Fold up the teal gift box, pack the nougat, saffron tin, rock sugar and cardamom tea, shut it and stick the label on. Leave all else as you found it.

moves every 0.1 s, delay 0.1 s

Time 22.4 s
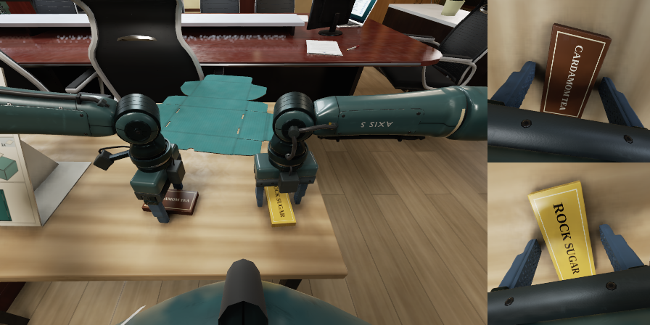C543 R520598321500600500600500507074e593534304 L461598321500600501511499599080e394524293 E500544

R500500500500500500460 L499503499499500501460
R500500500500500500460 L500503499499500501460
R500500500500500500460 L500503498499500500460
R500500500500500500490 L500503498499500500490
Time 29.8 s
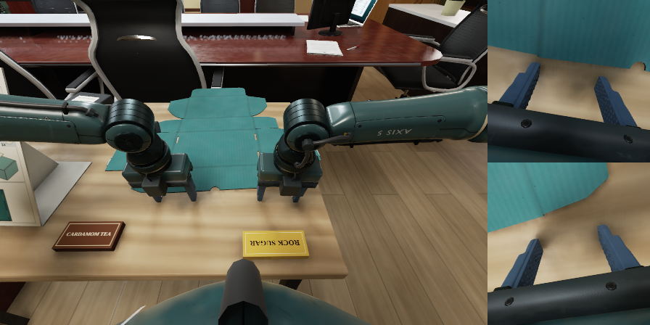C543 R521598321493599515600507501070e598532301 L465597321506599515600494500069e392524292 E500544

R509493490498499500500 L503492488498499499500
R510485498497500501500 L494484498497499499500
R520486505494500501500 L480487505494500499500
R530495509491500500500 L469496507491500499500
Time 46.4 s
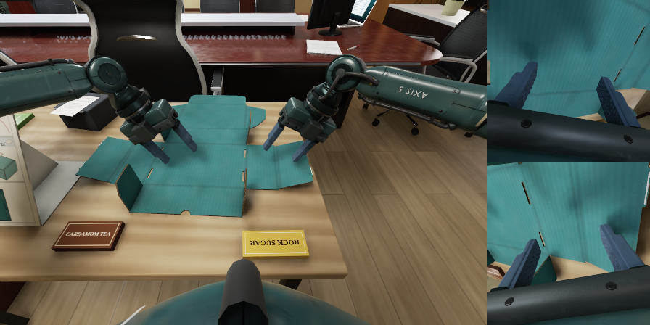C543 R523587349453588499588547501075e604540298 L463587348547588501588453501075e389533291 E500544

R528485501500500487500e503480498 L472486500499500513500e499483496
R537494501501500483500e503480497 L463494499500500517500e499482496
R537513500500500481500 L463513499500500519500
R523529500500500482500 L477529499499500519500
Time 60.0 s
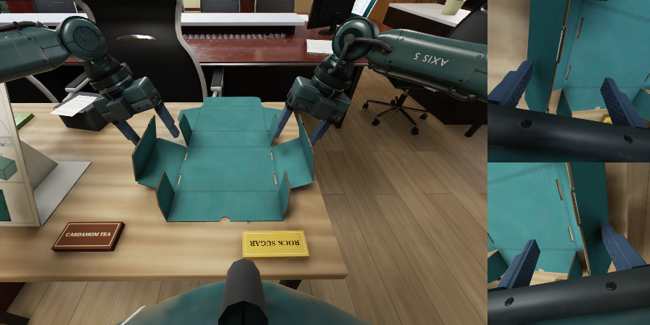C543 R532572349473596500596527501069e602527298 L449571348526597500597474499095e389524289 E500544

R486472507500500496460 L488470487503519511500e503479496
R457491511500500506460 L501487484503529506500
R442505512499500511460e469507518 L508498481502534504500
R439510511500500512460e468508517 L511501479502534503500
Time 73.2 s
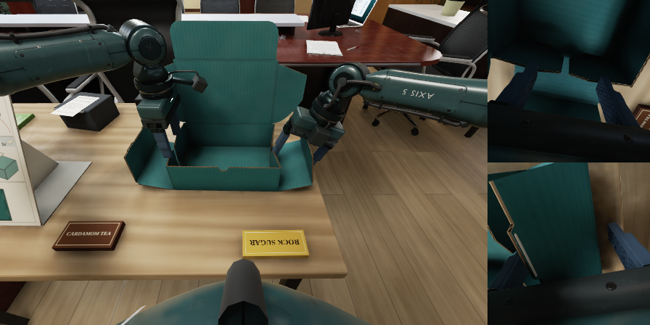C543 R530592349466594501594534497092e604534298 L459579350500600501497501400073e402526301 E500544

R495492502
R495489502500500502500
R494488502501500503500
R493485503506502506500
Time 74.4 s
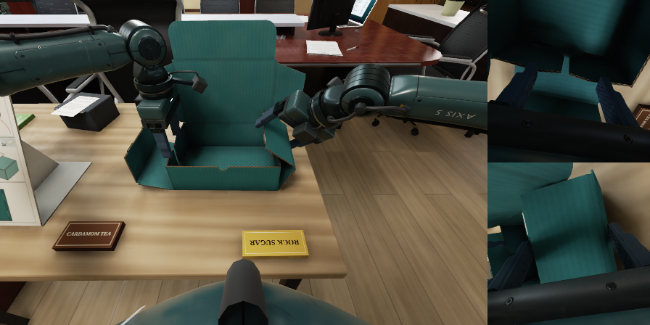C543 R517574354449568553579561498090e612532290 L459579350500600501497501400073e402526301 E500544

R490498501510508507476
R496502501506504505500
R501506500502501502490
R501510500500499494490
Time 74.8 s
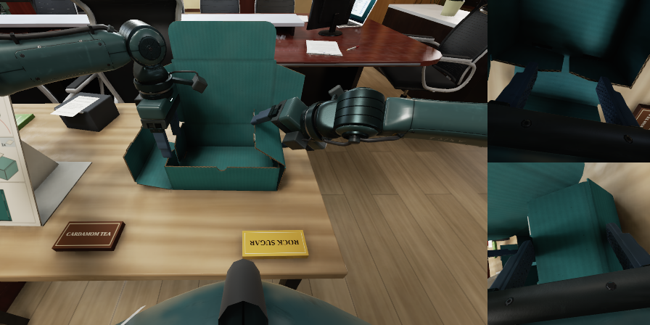C543 R516573354451559564576565498088e613536290 L459579350500600501497501400074e402526301 E500544

R497512501499499485490
R493514501498499479490
R494515501498499478490
R495517501498499477490e467484521
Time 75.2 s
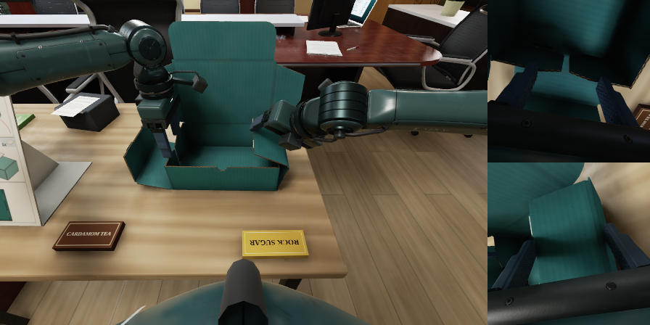C543 R516576354470571564591541497084e604529297 L459579350500600501497501400074e402526301 E500544

R496519501498499477490e464486520
R497522501498499478490e467490517
R501526501498499480490
R504526500498500485490
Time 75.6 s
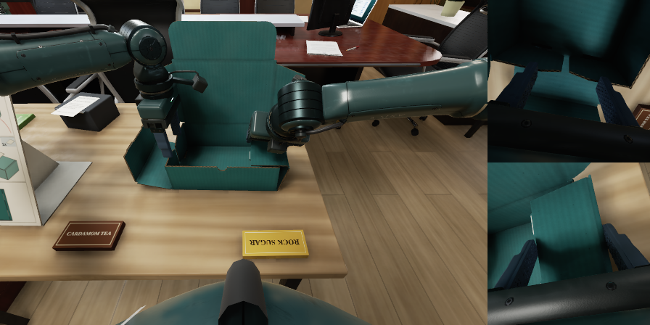C543 R515582354495577563600508498080e590523304 L459579351500600501497501400073e402526301 E500544

R506525500497500491490
R509528500497500496490
R512525500497500499490
R513519500498501499490 L499509501
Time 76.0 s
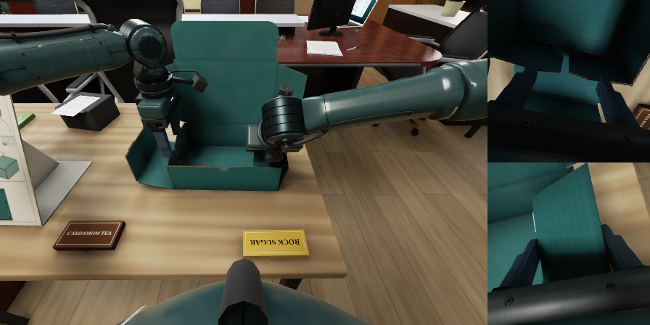C543 R516587354499577563600502499070e588525306 L459579350501600501497501400074e403526301 E500544

R515517500497502498490
R514516501497501497490
R498501501500500500490 L500501502500500500500
hold
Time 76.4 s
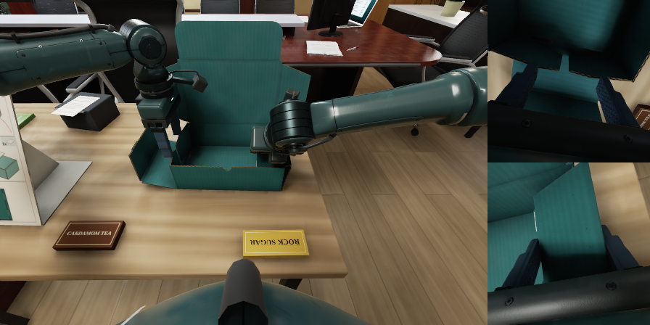C543 R517587354497577564600505499068e590525305 L459579350501600500498500400074e403526301 E500544

R498501501
hold
hold
R499498501498501502514 L501505500
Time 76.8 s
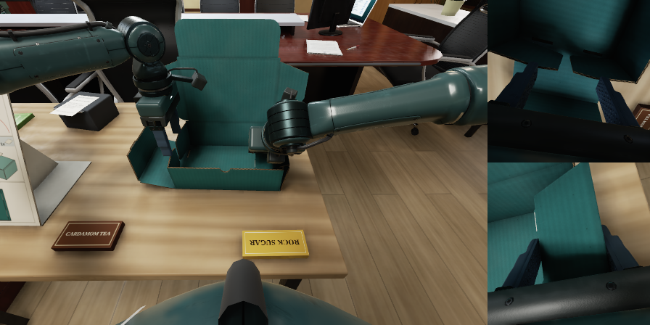C543 R516587353498577564600504499068e589525305 L459578350501600501498501400074e402525300 E500544

R497493502497502506519 L501506500
R496486502498502514500 L501508500
R496481501499501522500 L501509500500500500490
R498479501500500527500 L501510499
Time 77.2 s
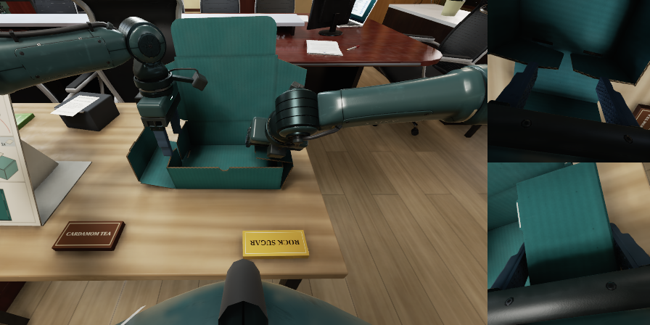C543 R515582354484577562597523497087e596526302 L459579351501600501497501400073e403526301 E500544

R500479501501500530500 L501511499499500501500
R501482500501500531500
R502486499501500529490
R503495500501500519490
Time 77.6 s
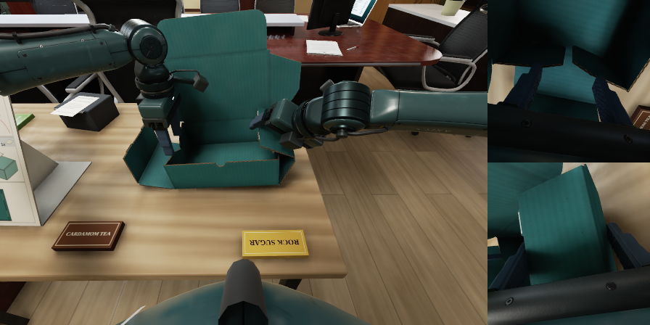C543 R517574354455563563580560497090e611534291 L459579351501600501497501400063e403526301 E500544

R503504499500499509490
R499504499500499504490
R497502499500499502490
R494500499500499502490
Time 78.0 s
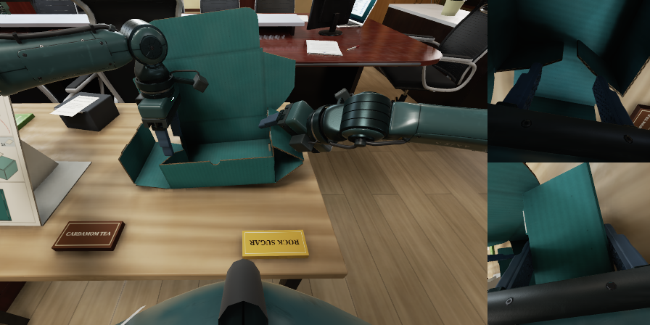C543 R519575354452560564576565497078e615537288 L459579350500600500497500400064e403526301 E500544

R494500499500499502490
R494500499500499503490
R494499499500499503490
R493499499500499503490
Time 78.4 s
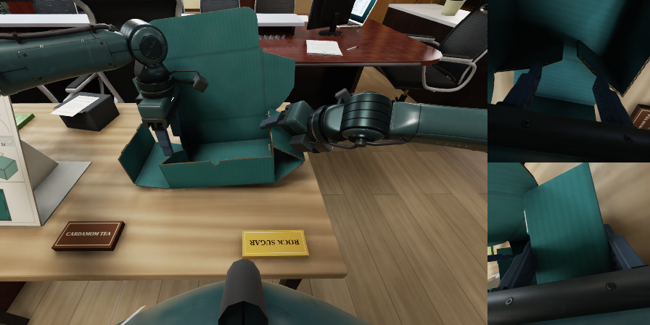C543 R520575354452560564576565497075e615537288 L459579350500600500497500400064e403526301 E500544

hold
hold
R496504500500499502500
R498510500
R501515500500499501500
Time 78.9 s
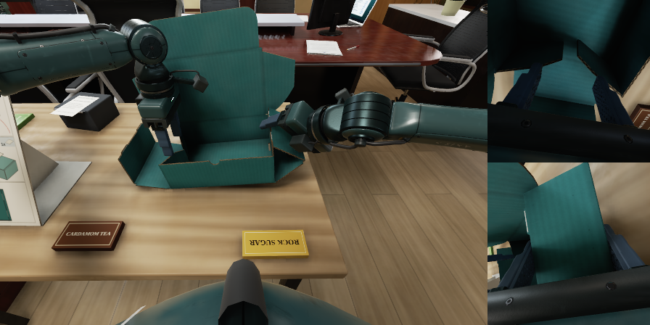C543 R520576354452560564576565497075e615538288 L460579350501600500497500400064e403526301 E500544

R504516500e502502497
R505515500500500499500e502502498
R505512500500500498500e502503499
R504509500e501503498
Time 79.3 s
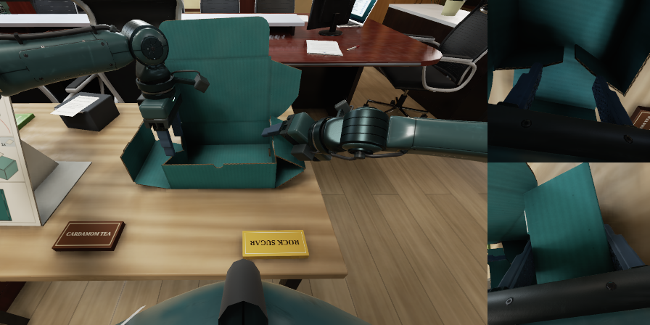C543 R522582354452560564576565497075e616539287 L460579350501600501497501400063e403526301 E500544

R502504500500500499519e501501499
hold
hold
hold
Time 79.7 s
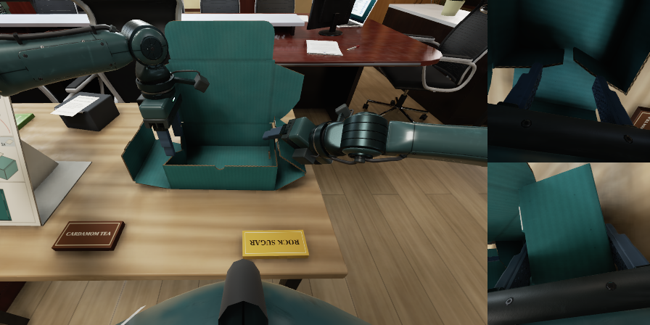C543 R522583354452560564577564497090e616540287 L460579350501600501498501400063e403526301 E500544

hold
hold
R504499501499499502500
R508496500499498503500
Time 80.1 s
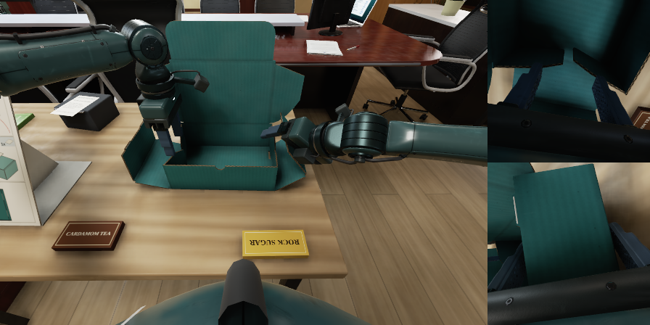C543 R522583354452560564577564497094e617539286 L460579350501600501498501400063e403526301 E500544

R510492500500499502500
R507490500
R499488501
R491487501
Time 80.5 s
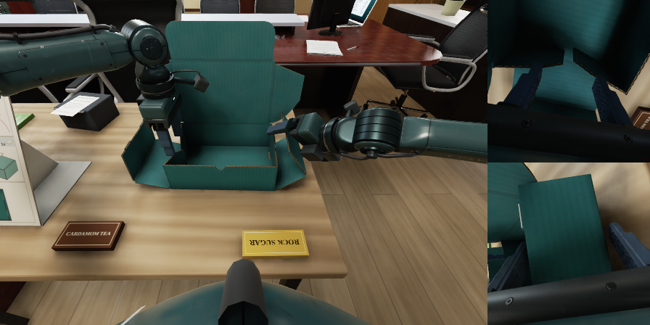C543 R526580354450559563575566498094e619538283 L460579350501600501498501400063e403526301 E500544

R486487501
R485489501
R483491501
R481492501500500501496
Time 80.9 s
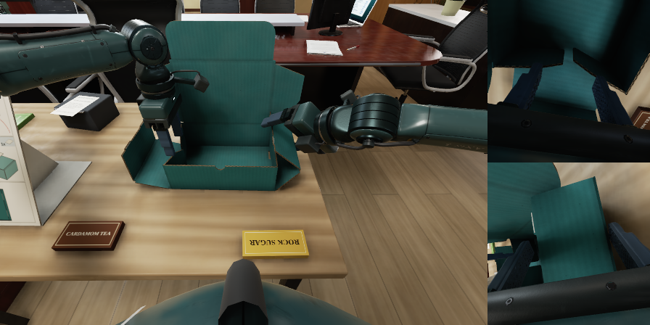C543 R520575354450559563575566498094e615536288 L460579350501600501498501400063e403526301 E500544

R482495501
R485498501500500500480
R494502501
R502505501500500500478
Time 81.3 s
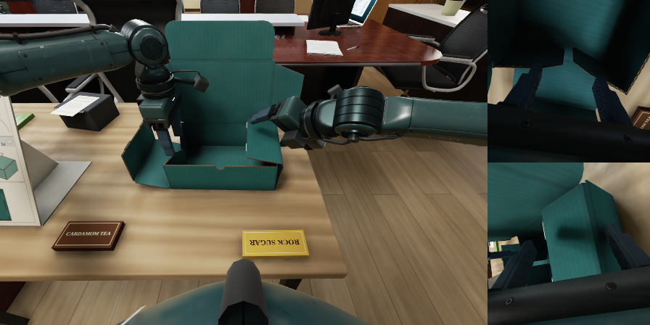C543 R514573354450559563575566498077e611535291 L460579350501600501498501400063e403526301 E500544

R505507500
R503506500
hold
hold
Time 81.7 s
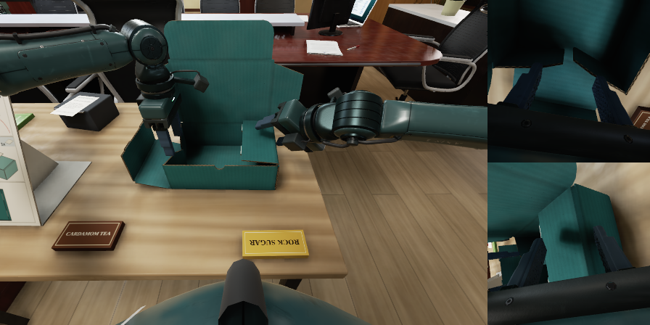C543 R516575354450559563575566497060e613537290 L460579350501600501498501400063e403526301 E500544

hold
hold
R498503501500499492500
R497505502499499483500
R496507502499500477500e472477521
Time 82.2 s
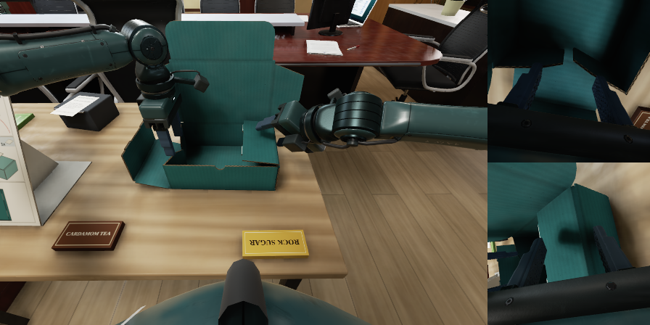C543 R515576354454563563580560498060e609534293 L460579351501600501497501400063e403526301 E500544

R496509501499500476496
R498511501500500475500
R500514501499500474491
R501515501499500476500
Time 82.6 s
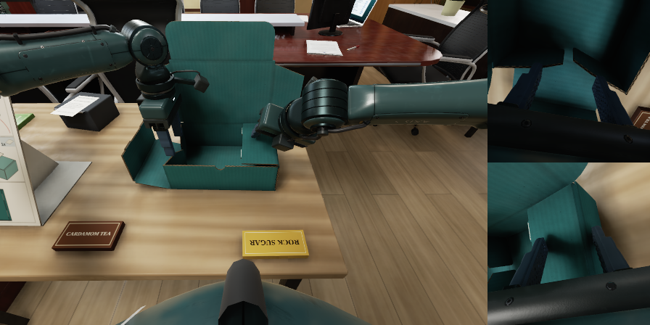C543 R514579354479575562596529498052e596526302 L460579351501600501498501400063e403526301 E500544

R502517500499500478489
R504518500500500484500
R505517500500500490486
R506515501
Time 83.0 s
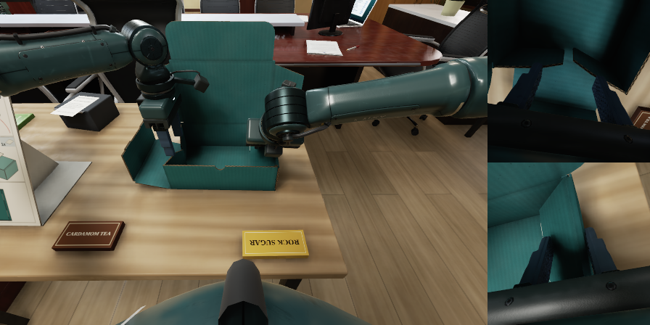C543 R516586354500579562600502498036e587524306 L460579351501600501498501400063e403526301 E500544

R506513500499500499490
R507513500499500500490
R506508500500500500490
R504504501500500500490
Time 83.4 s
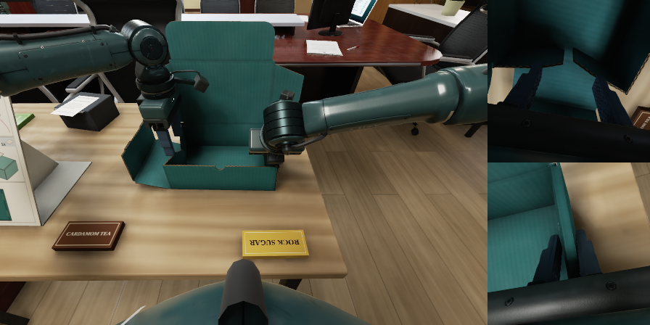C543 R518590354502579562600500498017e588526306 L460579350501600501498501400063e403526301 E500544

R504503501499501499492
R501503501499500499495
R501502501499500499495
R501502501499500499495
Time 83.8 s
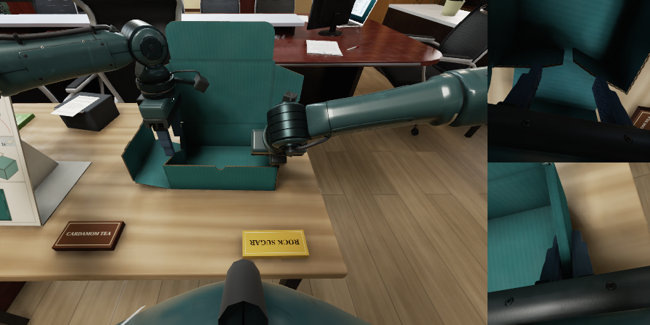C543 R519590354502579562600500498009e589526305 L460579351501600501498501400063e403526301 E500544

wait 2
R501505501499500500507
R501508501
R501512501
R501515501
